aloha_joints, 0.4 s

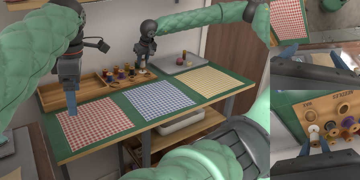R joints 110 28 -104 101 -93 76 -106, 822 -3 70, 34 0 -94, 1 100 0, 31. L joints 36 120 -6 135 126 -95 105, 378 470 253, 3 7 -100, -94 34 0, 110. Torso joints 515. Base. Camera -142 564 574, 75 -40 -52, -49 -87 -4
[0.629, 2.103, -0.109, 2.355, 2.198, -1.658, 1.827, 1.00, 1.916, 0.480, -1.812, 1.757, -1.624, 1.329, -1.845, 0.29, 0.515, 0.000, 0.000, 0.000]

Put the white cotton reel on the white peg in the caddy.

[0.629, 2.103, -0.109, 2.356, 2.198, -1.658, 1.827, 1.00, 1.905, 0.480, -1.817, 1.760, -1.637, 1.321, -1.838, 0.25, 0.515, 0.000, 0.000, 0.000]
